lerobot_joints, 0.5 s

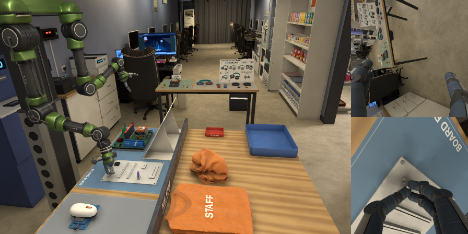R joints 2 -8 86 -19 -60 -129, 408 -235 853, -16 21 -97, -68 69 26, 0, tips 0 -6 143, 12 6 145, -12 3 144. L joints 66 -6 123 0 -106 -1, 266 635 1122, 32 71 -62, -26 -57 -78, 126, tips 0 75 145, 12 -74 147, -12 -74 147. Torso joints 828. Base. Camera 987 -1220 1624, -18 90 -39, 98 17 -5
{"right_j1.pos": 2.1, "right_j2.pos": -7.8, "right_j3.pos": 86.2, "right_j4.pos": -18.6, "right_j5.pos": -59.8, "right_j6.pos": -128.8, "right_grip.pos": 0, "right_thumb_x.pos": 0.0, "right_thumb_y.pos": -5.8, "right_thumb_z.pos": 143.4, "right_index_x.pos": 11.5, "right_index_y.pos": 6.0, "right_index_z.pos": 145.5, "right_middle_x.pos": -11.5, "right_middle_y.pos": 3.4, "right_middle_z.pos": 144.5, "left_j1.pos": 66.3, "left_j2.pos": -5.8, "left_j3.pos": 123.2, "left_j4.pos": 0.3, "left_j5.pos": -105.6, "left_j6.pos": -0.5, "left_grip.pos": 100, "left_thumb_x.pos": 0.0, "left_thumb_y.pos": 75.2, "left_thumb_z.pos": 145.4, "left_index_x.pos": 11.5, "left_index_y.pos": -74.1, "left_index_z.pos": 146.5, "left_middle_x.pos": -11.5, "left_middle_y.pos": -74.1, "left_middle_z.pos": 146.5, "t1.pos": 828.1, "forward.pos": 0.0, "left.pos": 0.0, "turn_left.pos": 0.0}

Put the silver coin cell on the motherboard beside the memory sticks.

{"right_j1.pos": -17.1, "right_j2.pos": -9.9, "right_j3.pos": 92.1, "right_j4.pos": -22.9, "right_j5.pos": -70.3, "right_j6.pos": -110.8, "right_grip.pos": 0, "right_thumb_x.pos": 0.0, "right_thumb_y.pos": 2.1, "right_thumb_z.pos": 140.1, "right_index_x.pos": 11.5, "right_index_y.pos": -2.0, "right_index_z.pos": 142.5, "right_middle_x.pos": -11.5, "right_middle_y.pos": -1.5, "right_middle_z.pos": 142.7, "left_j1.pos": 66.2, "left_j2.pos": -5.8, "left_j3.pos": 123.1, "left_j4.pos": 0.3, "left_j5.pos": -105.6, "left_j6.pos": -0.5, "left_grip.pos": 100, "left_thumb_x.pos": 0.0, "left_thumb_y.pos": 75.2, "left_thumb_z.pos": 145.4, "left_index_x.pos": 11.5, "left_index_y.pos": -74.1, "left_index_z.pos": 146.5, "left_middle_x.pos": -11.5, "left_middle_y.pos": -74.1, "left_middle_z.pos": 146.5, "t1.pos": 828.2, "forward.pos": 0.1, "left.pos": 0.2, "turn_left.pos": 0.0}
